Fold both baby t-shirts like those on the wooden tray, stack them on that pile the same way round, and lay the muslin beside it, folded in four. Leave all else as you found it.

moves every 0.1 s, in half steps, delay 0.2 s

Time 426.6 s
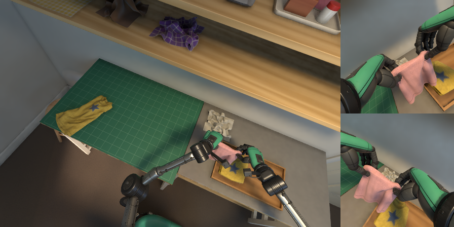C560 R605690305480593530523475594003t517543622i522561625m504561625r488554620l473557609e646658191 L579694317535593507447526419003t516458622i522440625m504440625r487444622l473443609e484703267

R539494506514500497500 L538494508512498493500
R540498505514500497500l500499500 L539496506512500493500
R540500505514500497500 L539498506513500492500
R542500506514500497500 L541500507513500492500
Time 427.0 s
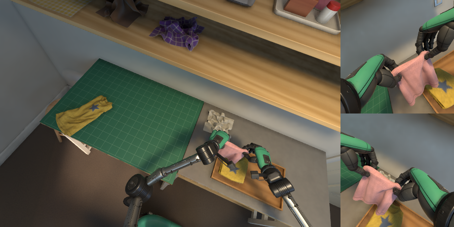C560 R613688307482591538522466591003t517543622i521561626m504561625r488554620l473557609e648660187 L587693319539591514449534421003t516458622i522440625m504440625r487444622l473443609e488703266

R542502506515500495500e509506479 L541502507513498492500
R543504507515500495500 L541502507514500490500
R541502507517500496500 L541502507514500490500i499514495e512496500
R541506507516500498500 L539502509513500492500e507486504
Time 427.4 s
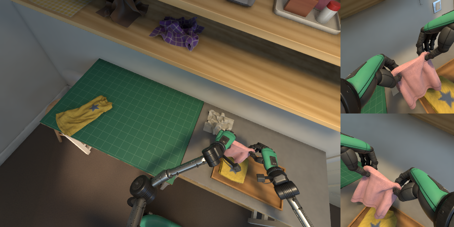C560 R622688308485587547520456587003t517543622i521561626m504561625r488554620l473557609e650662183 L596693320545587522451544425003t516457622i522440625m504440625r487444622l473443609e493703265

R539506506514500497500 L538504511513500492500e512490500
R539508506514500497500 L538506508513500492500t501482492m500507497r500501499e518502495
R539508506514500497500 L535508508511498490500e522506493
R534510506514500497500 L533508507511498490500e521508490
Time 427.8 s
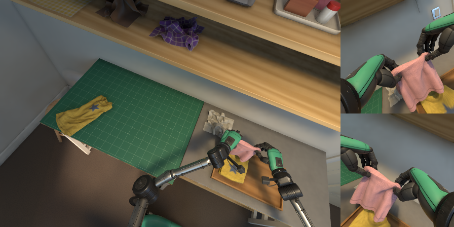C560 R630689310486582556519447582003t517543622i521562626m504561625r488554620l473556609e651665180 L605694323550582529453554430003t516457622i522440625m504440625r487445622l473443609e496702265

R532508506514500497500 L531508508512500493500e521506490
R530510505511500498500 L529508507510500495500
R527510506511500498500 L526508507509500494500
R524508504511502498500 L523508505507500493500
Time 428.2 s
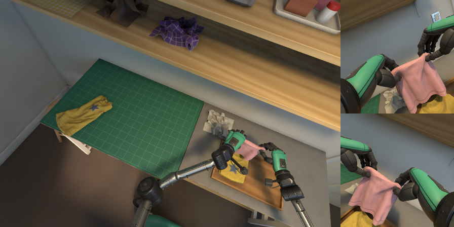C560 R637691312488576564518438577003t517543622i521562626m504561625r488554620l473556609e651668179 L612695325554576536457561434003t516457622i522439625m504440625r487445621l473443609e500703263

R519510503508502498500 L518508505506500494500
R513504502506500499500 L511504502505500496500
hold
hold
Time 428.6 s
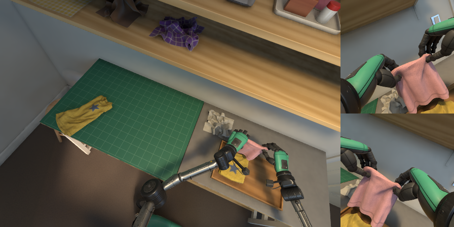C560 R642693313489572568517434573003t517543622i521562626m504561625r488554620l473556609e652673178 L617697326557572539459566437002t516457622i522439625m504440625r487445621l473443609e504704261

hold
Ri499484494
hold
hold
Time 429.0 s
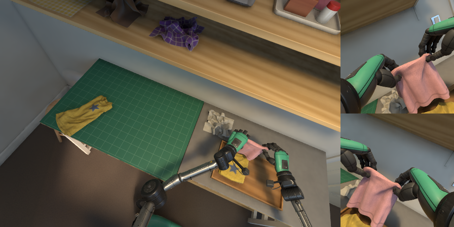C560 R642693313489572569517433572003t517543622i521562626m504561625r488554620l473556609e652674178 L617697326557572540459567438002t516457622i522439625m504440625r487445621l473443609e505704261

hold
hold
hold
hold
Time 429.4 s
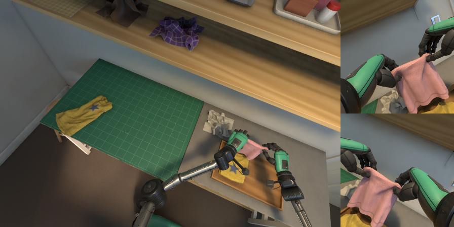C560 R642693313489572569517433572003t517543622i521562626m504561625r488554620l473556609e652674178 L617697326557572540459567438002t516457622i522439625m504440625r487445621l473443609e505704261

hold
hold
hold
hold
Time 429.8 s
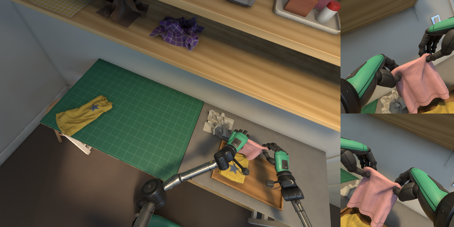C560 R642693313489572569517433572003t517543622i521562626m504561625r488554620l473556609e652674178 L617697326557572540459567438002t516457622i522439625m504440625r487445621l473443609e505704261

hold
hold
hold
hold
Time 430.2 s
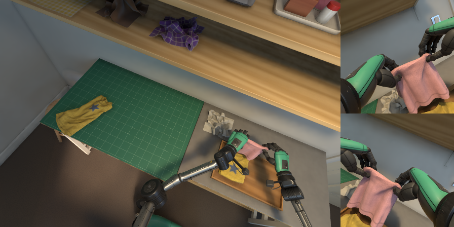C560 R642693313489572569517433572003t517543622i521562626m504561625r488554620l473556609e652674178 L617697326557572540459567438002t516457622i522439625m504440625r487445621l473443609e505704261

hold
R502506504 L501506503
R503514507503500499500 L503512507503500499500
R503520507 L503518507
R504520505503502499500 L501518506502500497500
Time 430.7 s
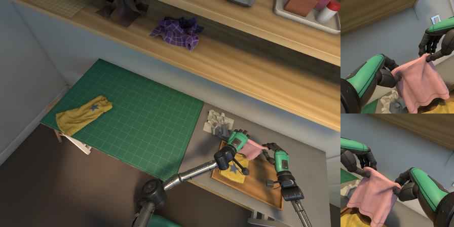C560 R643694314489572569517433572003t517543622i521562626m504561625r488554620l473556609e652674178 L617697326557572540459567438002t516457622i522439625m504440625r487445621l473443609e505704261

R502516504 L501518503502498497500
R501518503504500498500m501492497 L499518502
R500516500 L500518500503500499500
R499518497503500499500 L498516499504500498500
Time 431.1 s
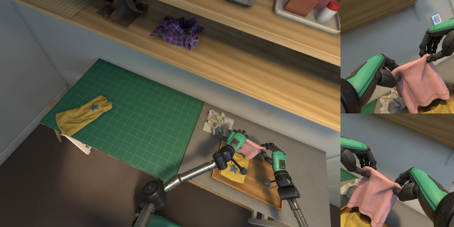C560 R643698315490571570517432571003t517543622i521562626m504561625r488554620l473556609e651679179 L618701328558570541461568439002t516457622i522439626m504440625r487445621l473443609e505706259

R497514491503500499500 L495514492
R493514481503500499500 L493514486501500498500
R490512472503500499500 L491512477503500499500
R487512468503500499500 L488514471504500498500
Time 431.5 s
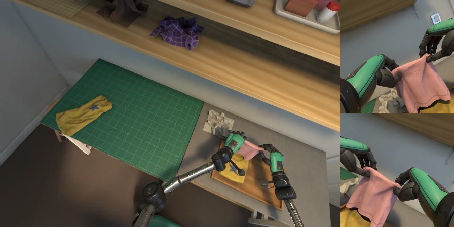C560 R643702314490569571516430570003t517543622i521562626m504561626r488554620l473556609e650683179 L617705327558569543461570440002t516457622i522439626m504440625r487445621l473443609e505709258

R487512468504500498500 L486512470
R486512470 L486514470501500498500
R485516471503500499500 L487514472501500498500e480520490
R487516472504500501500 L489516474501500498500
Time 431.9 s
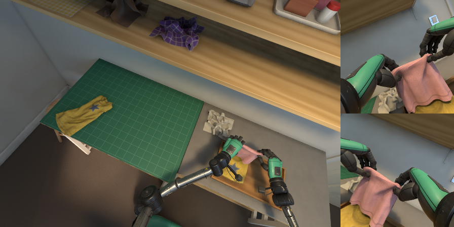C560 R641704308491568573516429568003t517543622i522562626m504561626r488554620l473556609e651689172 L615708322559568544462572441002t517457622i522439626m504440625r487445621l473443609e502715255

R489518474 L489518474503500499500
R490520472 L489518474503500499500
R490520472503500499500 L489518474
R489520474 L489520474501500498500
